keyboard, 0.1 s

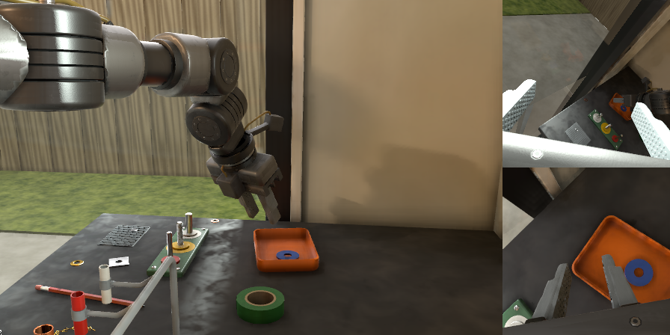R 17 289 804, 32 87 38, 76 0 -65, 36. L -399 -29 915, 84 43 34, 47 -25 -85, 110. Camera 350, 0 25 97, 100 1 0

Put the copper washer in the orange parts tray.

R> a13 r1 w16 x4
